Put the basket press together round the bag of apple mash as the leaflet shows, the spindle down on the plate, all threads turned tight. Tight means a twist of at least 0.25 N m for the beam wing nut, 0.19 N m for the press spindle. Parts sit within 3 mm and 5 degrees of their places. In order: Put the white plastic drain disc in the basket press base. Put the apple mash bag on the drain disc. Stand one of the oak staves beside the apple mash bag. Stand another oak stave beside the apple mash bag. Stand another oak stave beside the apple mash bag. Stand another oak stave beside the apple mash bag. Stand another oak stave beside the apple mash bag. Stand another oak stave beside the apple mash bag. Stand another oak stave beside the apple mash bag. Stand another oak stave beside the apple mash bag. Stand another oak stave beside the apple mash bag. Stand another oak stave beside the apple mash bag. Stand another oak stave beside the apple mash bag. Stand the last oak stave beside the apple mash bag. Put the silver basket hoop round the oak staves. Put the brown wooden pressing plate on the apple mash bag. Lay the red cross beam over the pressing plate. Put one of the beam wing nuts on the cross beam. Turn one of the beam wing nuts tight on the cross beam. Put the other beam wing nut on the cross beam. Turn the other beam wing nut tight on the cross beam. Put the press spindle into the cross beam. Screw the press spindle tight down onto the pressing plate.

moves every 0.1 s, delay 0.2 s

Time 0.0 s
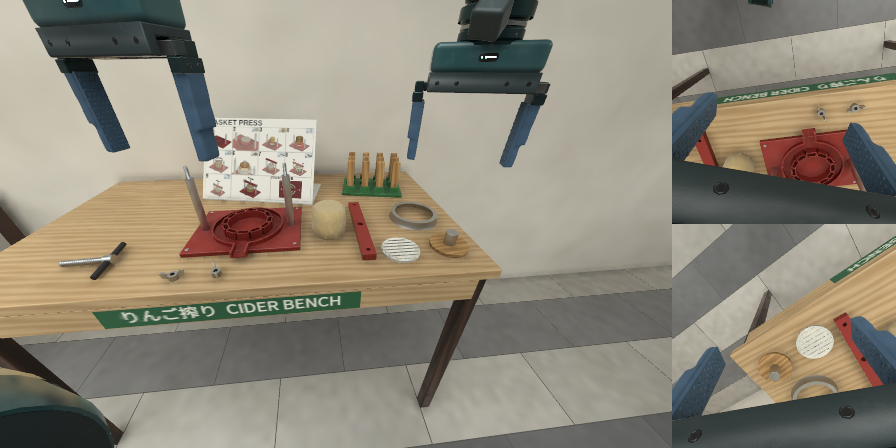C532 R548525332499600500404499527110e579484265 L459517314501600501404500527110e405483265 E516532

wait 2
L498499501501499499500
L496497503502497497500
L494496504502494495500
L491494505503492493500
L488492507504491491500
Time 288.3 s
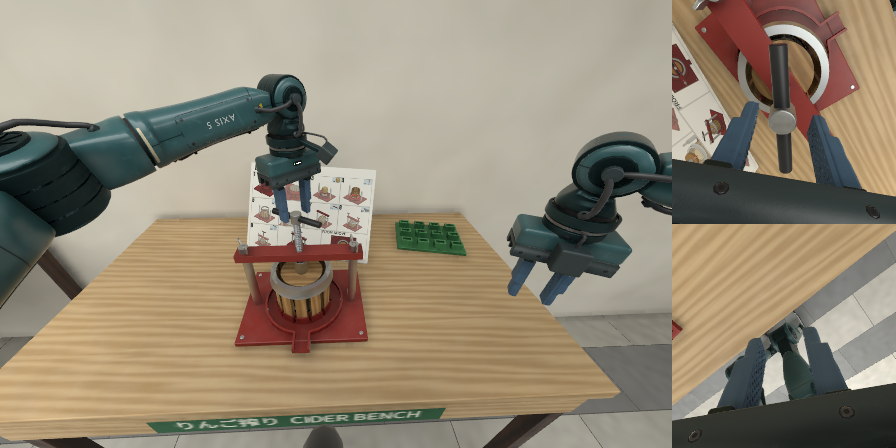C534 R583578314500600500591500459034e634525260 L485563355500600501429500430044e431522302 E498534

L477493458
L475498454
L477502456
L483507467
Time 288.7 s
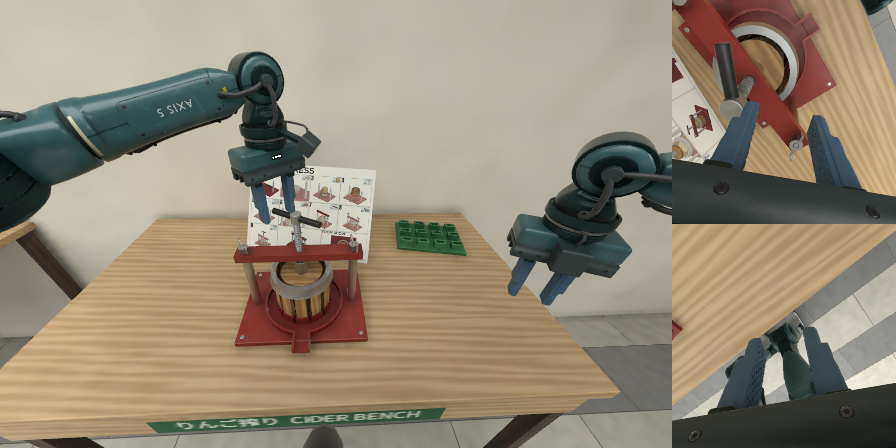C534 R583578314500600500591500459034e634525260 L475559338500600501429501430044e414521296 E498534

L489510479
L495507490
hold
hold
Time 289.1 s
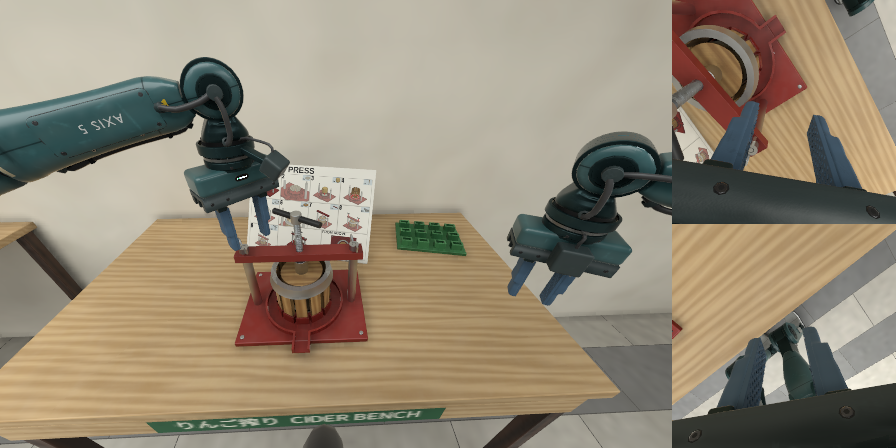C534 R583578314500600500591500459034e634525260 L470562327501600501429501430044e405523291 E498534

hold
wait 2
L500501500
hold
hold
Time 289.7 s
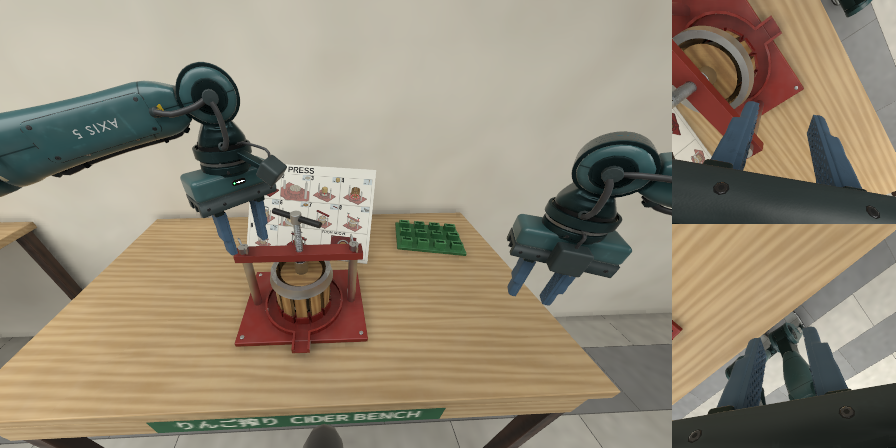C534 R583578314500600500591500459034e634525260 L470562327500600500429500430044e405523291 E498534

hold
hold
hold
hold
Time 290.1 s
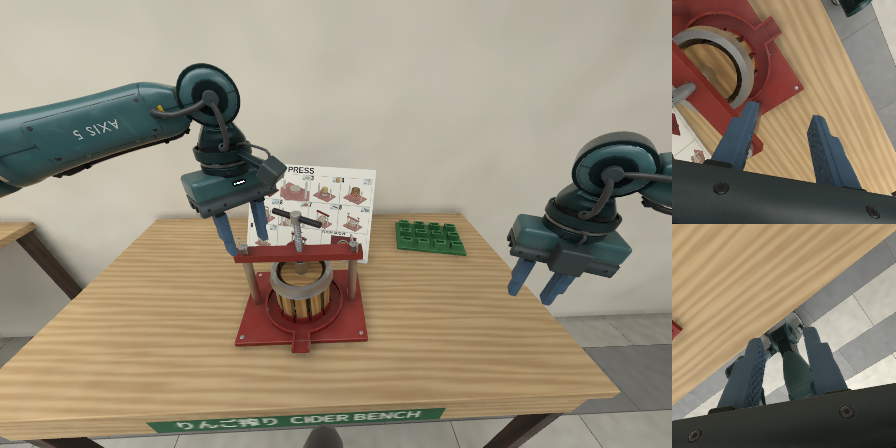C534 R583578314500600500591500459034e634525260 L470562327500600500429500430044e405523291 E498534

hold
hold
hold
hold
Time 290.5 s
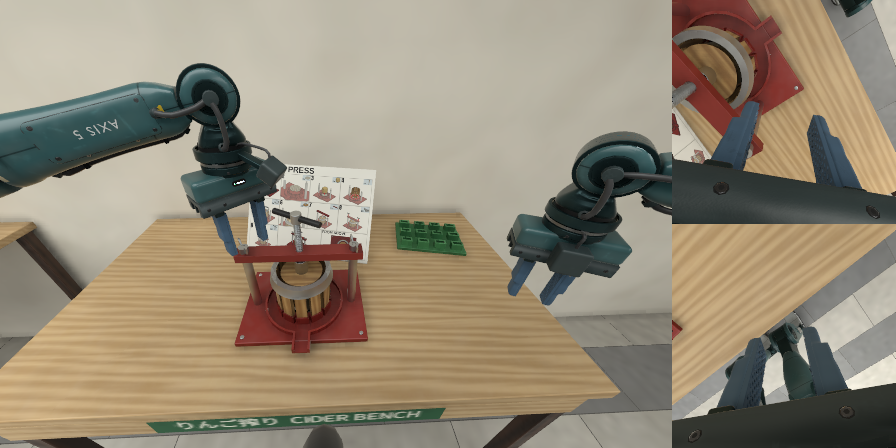C534 R583578314500600500591500459034e634525260 L470562327500600500429500430044e405523291 E498534

done
